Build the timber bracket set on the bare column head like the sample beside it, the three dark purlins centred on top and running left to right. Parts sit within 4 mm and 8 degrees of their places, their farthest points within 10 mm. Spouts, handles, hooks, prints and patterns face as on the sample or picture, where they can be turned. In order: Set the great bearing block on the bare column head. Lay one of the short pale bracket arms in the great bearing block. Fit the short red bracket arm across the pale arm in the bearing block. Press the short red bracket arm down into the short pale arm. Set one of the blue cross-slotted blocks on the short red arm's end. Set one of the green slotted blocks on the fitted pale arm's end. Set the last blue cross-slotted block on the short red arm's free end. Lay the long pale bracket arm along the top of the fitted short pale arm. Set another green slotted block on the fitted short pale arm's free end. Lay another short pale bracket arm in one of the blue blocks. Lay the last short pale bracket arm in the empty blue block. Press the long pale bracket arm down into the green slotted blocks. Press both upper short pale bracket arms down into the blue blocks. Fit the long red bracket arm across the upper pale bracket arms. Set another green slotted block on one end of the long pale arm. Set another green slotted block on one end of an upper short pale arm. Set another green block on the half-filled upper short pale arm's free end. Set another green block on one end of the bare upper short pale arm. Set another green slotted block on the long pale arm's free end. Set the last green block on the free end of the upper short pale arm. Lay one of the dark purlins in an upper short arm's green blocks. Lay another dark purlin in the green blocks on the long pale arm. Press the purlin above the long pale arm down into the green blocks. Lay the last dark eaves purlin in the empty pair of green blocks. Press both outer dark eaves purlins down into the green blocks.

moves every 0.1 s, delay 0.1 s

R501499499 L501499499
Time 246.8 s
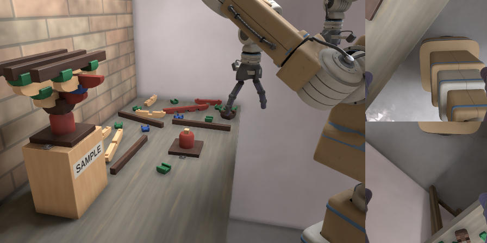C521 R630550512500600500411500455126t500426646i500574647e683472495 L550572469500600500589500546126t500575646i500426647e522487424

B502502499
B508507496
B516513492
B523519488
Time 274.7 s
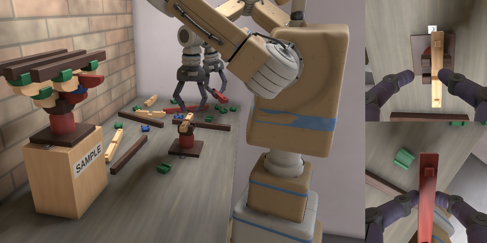C521 R537581548520598506594479526012t500486646i500514646e566489567 L505575477500600500403500523028t500522646i500478646e490487428

R505492463500518500500e493501492
R505491459500518500500e491501490
R506491455499517500500e490501488
R506491453499515500500
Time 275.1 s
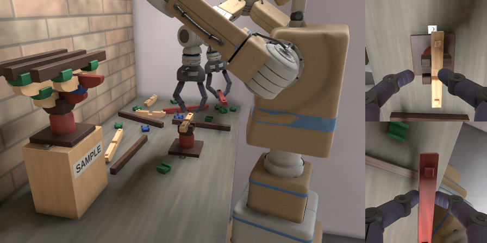C521 R538579532521598500598479500012t500486646i500514646e564489563 L505575477500600500403500523028t500522646i500478646e490487428

R506491457500512499500
R506492462500508499500
R504494472499504500500
R503496482
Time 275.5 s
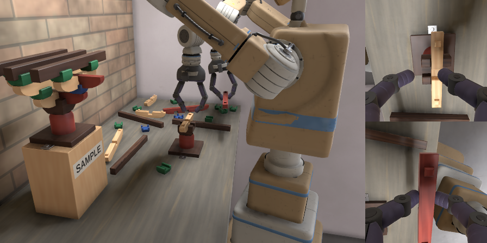C521 R540575514521598497596479483012t500486646i500514646e559488556 L505575477500600500403500523028t500522646i500478646e490487428

R502498491
hold
hold
hold
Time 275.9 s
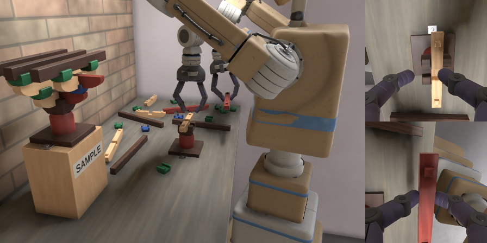C521 R541575509521598496596479482012t500486646i500514646e558488554 L505575477500600500403500523028t500522646i500478646e490487428

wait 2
R502499500 L502499500
hold
R501499500
L501498500
hold
B500500502
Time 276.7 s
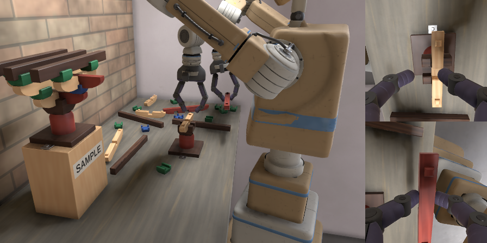C521 R541575509521598496596479483012t500486646i500514646e558488554 L505575477500600500403500523028t500522646i500478646e490487428

L501499499 B500500511
B500500527
B500500544
B501500556
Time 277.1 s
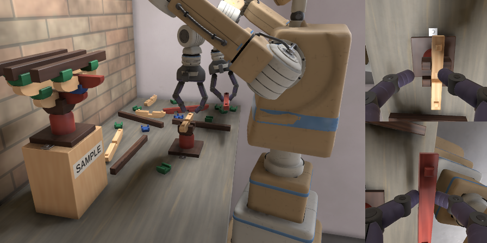C521 R539575508521598496597479486012t500486646i500514646e554488553 L505575474500600500402500520028t500522646i500478646e491487424

B501500563
B500500561
B500500551
B500500535
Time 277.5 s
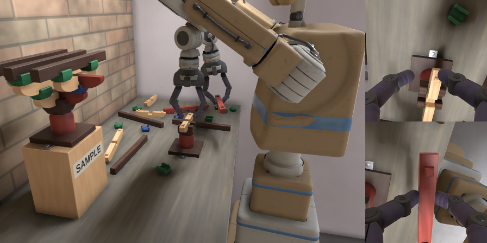C521 R531575499521598500598479503012t500486646i500514646e538488547 L503575460500600500400500502028t500522646i500478646e499487409

B500500517
hold
hold
hold
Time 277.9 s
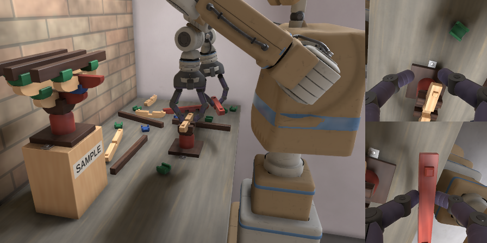C521 R529575495521598502597479509012t500486646i500514646e533488544 L503575455500600500400500496028t500522646i500478646e502487403

hold
R498498498500502500500
R494498496500504500500
R493498495500508501500
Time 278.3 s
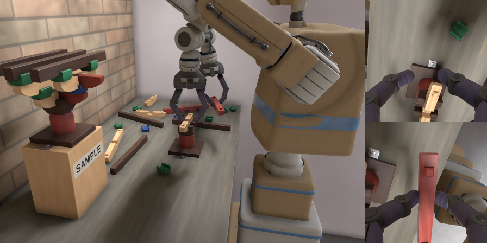C521 R528575495521598501597479508012t500486646i500514646e533488544 L503575455500600500400500496028t500522646i500478646e502487404

R493498495500511501500t500528484i500463478
R493498496499515501500
R493498496499518501500
R493498496500519501500
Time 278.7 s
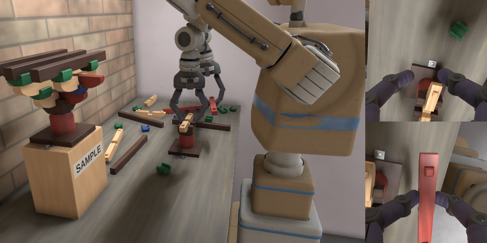C521 R525574493520598498598480493012t500486645i500514646e532490544 L503575455500600500400500496028t500522646i500478646e502487404

R494498496500519501500
R495498497500518502500
R496499497500519502500
R496499497500519501500
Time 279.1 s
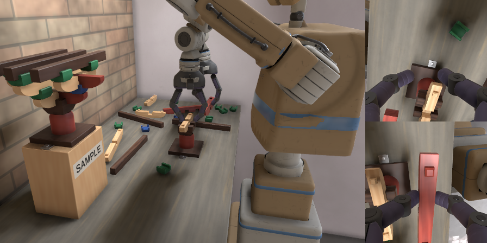C521 R521574492517598492592481466012t500486645i500514646e531492546 L503575455500600500400500496028t500522646i500478646e502487404

R496498497500518501500
R496498497500518501500
R496499497500519501500
R496499497500519501500
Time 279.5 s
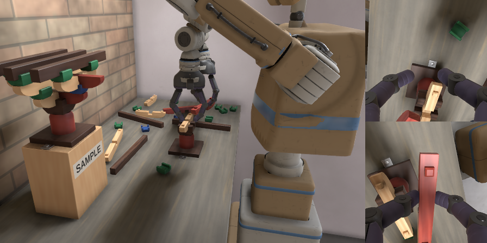C521 R519574490513598488580483443012t500486645i500514646e531494548 L503575455500600500400500496028t500522646i500478646e502487404

R496498497500519502500
R497498497501519502500e501499501
R497499497501519501500
R496499497501518501500
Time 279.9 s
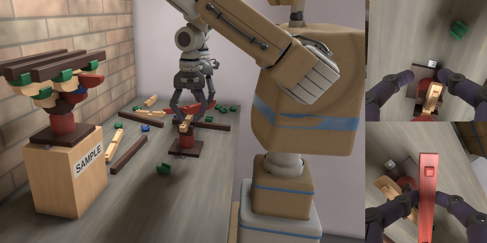C521 R517574489507599486561484422012t500486645i500514646e531494549 L503575455500600500400500496028t500522646i500478646e502487404

R496498497500518501500
R496499497500518501500e501497498
R496499497501519501500e502492495
R496499496501519501500e501494494
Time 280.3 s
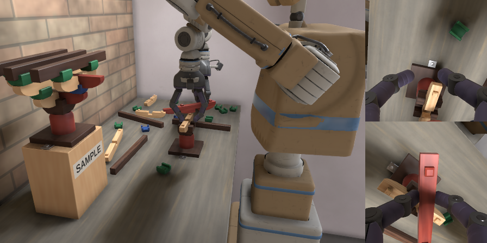C521 R515574488502599485538485409012t500486645i500514646e531494548 L503575455500600500400500496028t500522646i500478646e502487404

R496499496501519501500
R495500496501518501500
R494500496501518501500
R494500496501519501500
